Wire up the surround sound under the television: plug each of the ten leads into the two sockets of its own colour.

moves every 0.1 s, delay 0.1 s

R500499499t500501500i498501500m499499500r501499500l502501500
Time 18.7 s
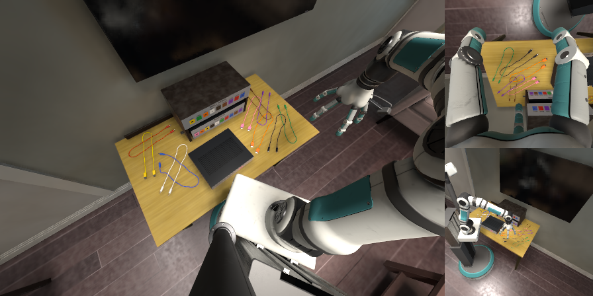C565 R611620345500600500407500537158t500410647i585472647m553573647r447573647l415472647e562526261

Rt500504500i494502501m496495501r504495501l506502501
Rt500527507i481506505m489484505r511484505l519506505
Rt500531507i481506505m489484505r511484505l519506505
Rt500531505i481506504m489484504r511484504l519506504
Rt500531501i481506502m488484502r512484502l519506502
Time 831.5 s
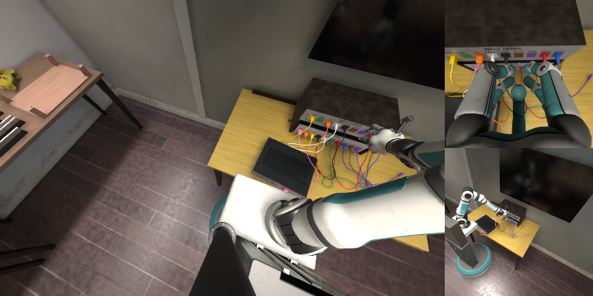C565 R666647334528569567532559426024t500478647i521493647m510513646r512483593l485495646e584531261

B500499500
B497493500
B493481500
B488469500
B484460500
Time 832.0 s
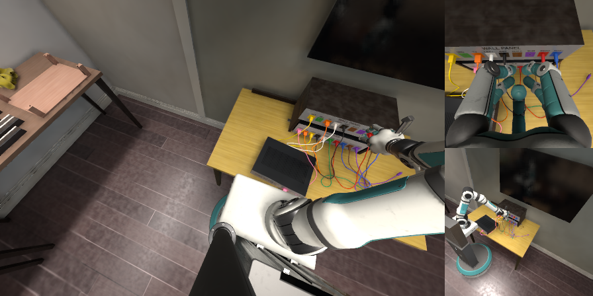C565 R667646334528569567533558426024t500478647i521493647m510513646r512483593l485495646e587531258

B483458500
B485461501
B488469501
B493481500
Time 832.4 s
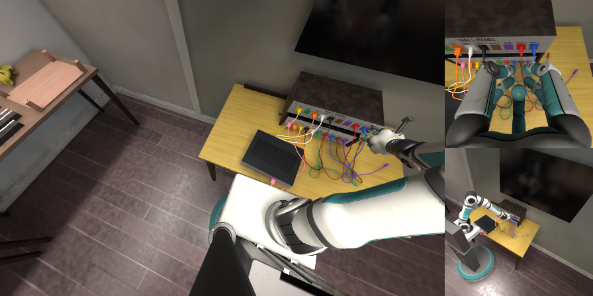C565 R666647335528569567532559426024t500478647i521493647m510513646r512483593l485495646e585532261

hold
hold
hold
hold
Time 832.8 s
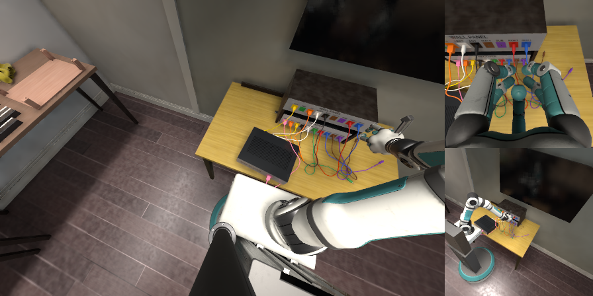C565 R666646335528569567533559426024t500478647i521493647m510513646r512483593l485495646e584531261

hold
hold
hold
hold
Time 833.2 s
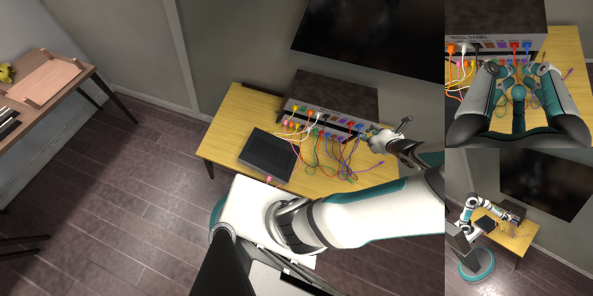C565 R666647334528569567532559426024t500478647i521493647m510513646r512483593l485495646e584531261

R510492500499501501500
R523489501498501502500
R534504502498501502500
R542523503498502502500
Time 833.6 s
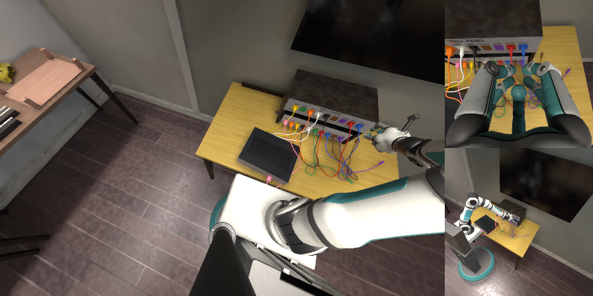C565 R673644335527571565531558425024t500478647i521493647m510513646r512483593l485495646e589534262

R545533503
R544534502500502500500
R542535502
R539537504501502499500
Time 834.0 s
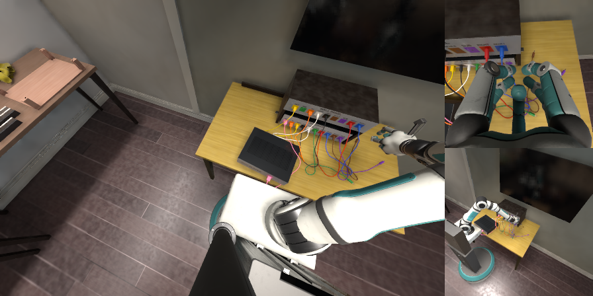C565 R692659336527572564528557423024t500478647i521493647m510513646r512483593l485495646e607547268

R535541505
R531544507501502498500
R526547509502502498500
R521549510501502498500
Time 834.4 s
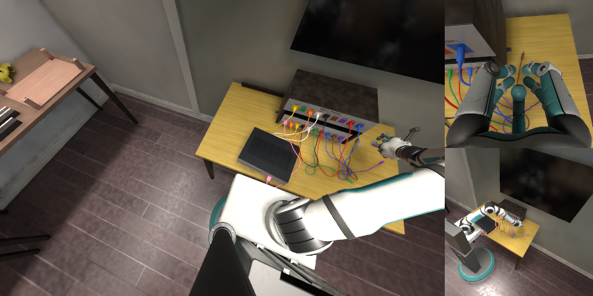C565 R707678339529571564527558423024t500478647i521493647m510513646r512483593l485495646e622565273

R516550510501502497500
R512549509501502497500
R507543506
R503533503
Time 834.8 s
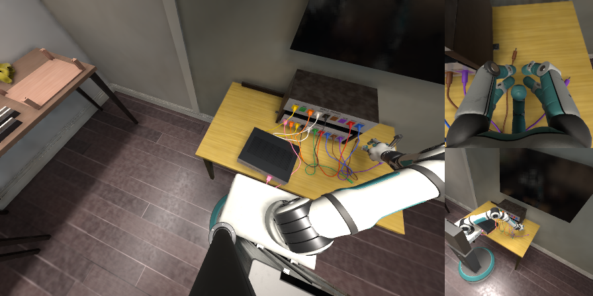C565 R714700343532570564526558423024t500478647i521493647m510513646r512483593l485495646e630583277

R500518500
hold
hold
R499498500
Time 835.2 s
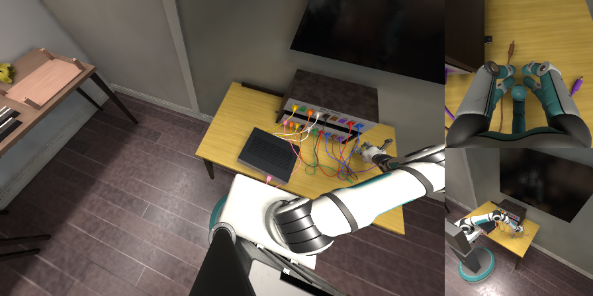C565 R715707344533570564526558423024t500478647i521493647m510513646r512483593l485495646e631587278

hold
hold
hold
R502502512500504500500
R504506525500508500500
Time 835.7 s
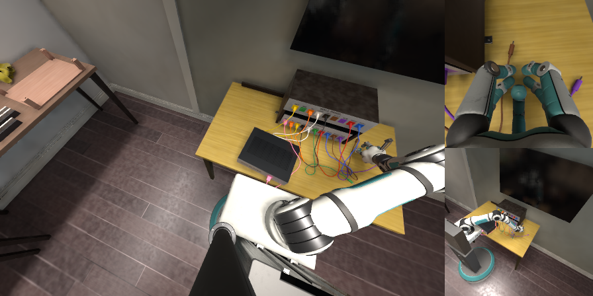C565 R715707344533570564526558423024t500478647i521493647m510513646r512483593l485495646e631588279

R504508531500509500500
R505507530500509499500
R505506530500509499500
R504506528501509500500
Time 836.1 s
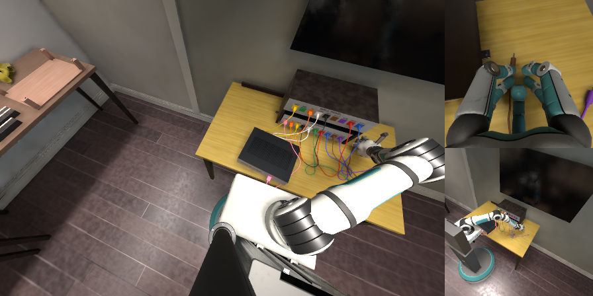C565 R718711357542570558515558420024t500478647i521493647m510513646r512483593l485495646e629595288

R502507517
R500508505500502499500
R499506501l499500501
hold
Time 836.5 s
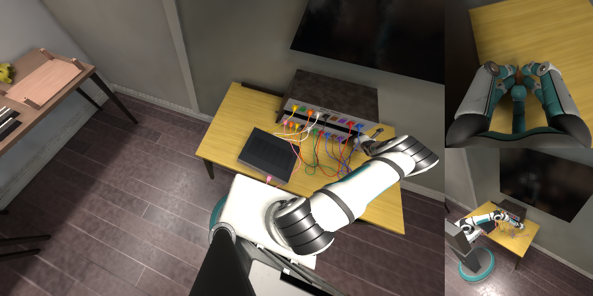C565 R720714363545569556510559420024t500478647i521493647m510513646r512483593l485495646e628600291

R498501501l498500502
Rm499501501l497500502
Rm498502502l495500502
R499501501m497503502l493501502
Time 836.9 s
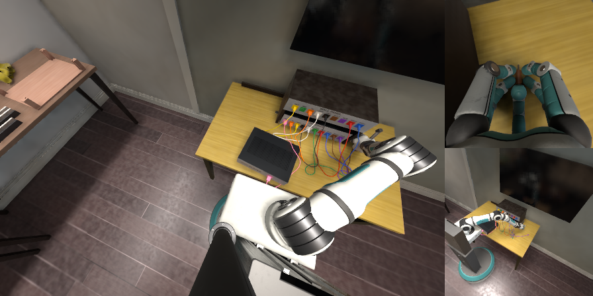C565 R720715363545569556510559420023t500478647i521493647m510512646r512483593l486495647e628600291

Rm497504502l492501502
Rm497506502l491501502
Rm498507501l490500502
hold
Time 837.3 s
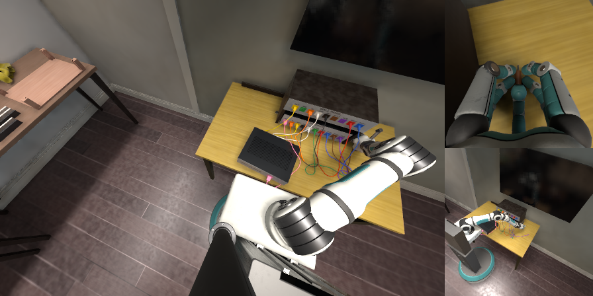C565 R720714364546569556510559420022t500478647i521493647m508512647r512483593l484495646e628600291

Rm494492497l508502499
R497502500m491486490l514504493
hold
Rm494492493l509505494
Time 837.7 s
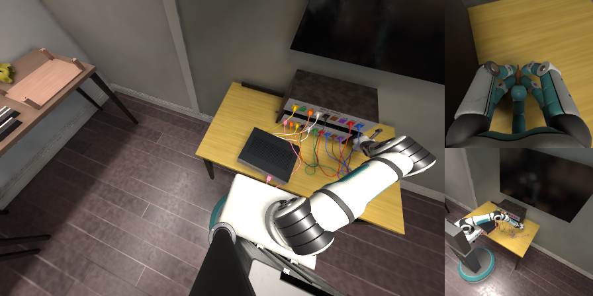C565 R720715363545569556510559420019t500478647i521493647m507506644r512483593l488494645e628601290

Rm493495495l507507495
hold
Rm492496496
hold
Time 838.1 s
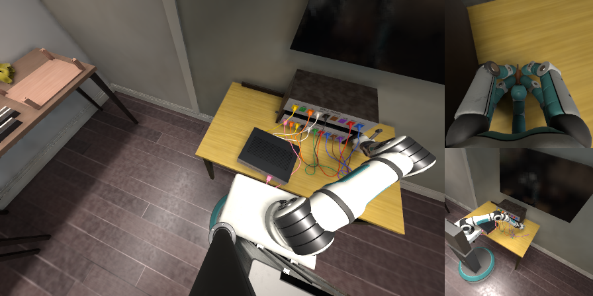C565 R720715363545569556510559420019t500478647i521493647m507506644r512483593l488494645e628601290

hold
hold
Rm489488489l515506490
hold
